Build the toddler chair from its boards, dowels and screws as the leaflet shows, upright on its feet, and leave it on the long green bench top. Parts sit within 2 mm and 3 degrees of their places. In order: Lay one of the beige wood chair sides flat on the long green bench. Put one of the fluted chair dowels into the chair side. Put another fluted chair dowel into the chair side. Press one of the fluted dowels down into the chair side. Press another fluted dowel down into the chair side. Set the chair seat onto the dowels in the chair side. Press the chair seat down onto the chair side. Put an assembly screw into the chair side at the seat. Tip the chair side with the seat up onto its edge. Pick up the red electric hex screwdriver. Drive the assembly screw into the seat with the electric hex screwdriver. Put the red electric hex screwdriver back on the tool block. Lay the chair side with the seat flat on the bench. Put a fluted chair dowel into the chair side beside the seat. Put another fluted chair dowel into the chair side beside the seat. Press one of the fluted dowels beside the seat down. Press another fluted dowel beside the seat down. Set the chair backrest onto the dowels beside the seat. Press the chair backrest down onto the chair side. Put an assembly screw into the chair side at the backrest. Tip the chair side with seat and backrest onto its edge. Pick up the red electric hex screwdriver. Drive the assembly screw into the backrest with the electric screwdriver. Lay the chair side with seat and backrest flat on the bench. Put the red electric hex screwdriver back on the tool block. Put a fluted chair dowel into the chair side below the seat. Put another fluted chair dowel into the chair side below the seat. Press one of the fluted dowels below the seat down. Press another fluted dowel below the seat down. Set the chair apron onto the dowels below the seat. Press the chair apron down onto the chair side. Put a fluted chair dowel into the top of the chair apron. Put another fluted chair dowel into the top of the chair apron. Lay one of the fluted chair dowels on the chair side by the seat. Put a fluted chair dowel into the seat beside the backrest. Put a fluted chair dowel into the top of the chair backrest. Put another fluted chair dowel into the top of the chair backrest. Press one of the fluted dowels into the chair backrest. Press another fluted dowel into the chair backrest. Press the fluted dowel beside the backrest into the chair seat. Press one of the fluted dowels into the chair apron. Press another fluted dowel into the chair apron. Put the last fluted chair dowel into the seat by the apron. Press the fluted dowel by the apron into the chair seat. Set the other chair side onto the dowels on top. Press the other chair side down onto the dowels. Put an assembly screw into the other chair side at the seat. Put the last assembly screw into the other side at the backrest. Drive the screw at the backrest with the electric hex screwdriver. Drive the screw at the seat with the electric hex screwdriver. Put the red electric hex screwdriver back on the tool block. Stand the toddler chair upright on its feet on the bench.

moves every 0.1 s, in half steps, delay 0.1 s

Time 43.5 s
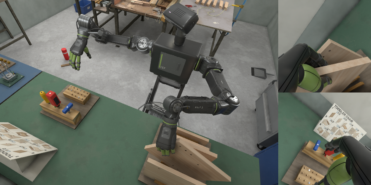C551 R428654428501600501457501410096t515488623i521606624m504606625r487607622l472604602e443658504 L539676311518598494541498591011t512472624i520446625m501446625r488446621l471447609e613645354

L558448474514498545500t511447468i499526485m502513493r500504498l502503499
L558458474514498545500m497509495
L555466475516498545500
L544470481518498546500
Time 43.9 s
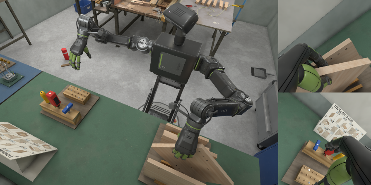C551 R428654428501600501457501410096t515488623i521606624m504606625r487607622l472604602e442658504 L551667306495600504542499591011t511473624i520447625m507446625r487446621l470448609e629647355

L529472486518498546500t514446468m499511495r501504499l505503499
L516474491517498548500
L508474497519496551500
L502474501519496551500
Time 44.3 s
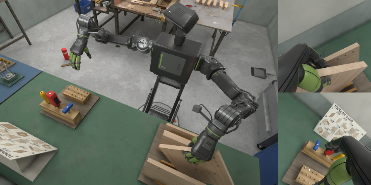C551 R428654428501600501457501410096t515488623i521606624m504606625r487607622l472604602e442658504 L558662302473595514543499591012t510472624i520446625m505445625r487446621l471447609e638650357

L499476502519496551500t515446467m500512494r501505498e533528509
L499478502519496549500
L503480497520494547500t512449468i499510494m501514492r501507497
L503486497516496536500t510452469i499516492m502516492l502502499
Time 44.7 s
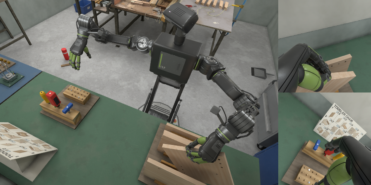C551 R428654428501600501457501410096t515488623i521606624m504606625r487607622l472604602e443658504 L558657303449582524543500590000t513464623i520458619m504447625r488447621l472448609e643654358

L505492498509498521500t510463475i498518491r500502499
L504494501t503506506i501493505m500501502r499498503l499497501
Lt504505505i501492504m502501501
Lt506485494i499505497m502507496
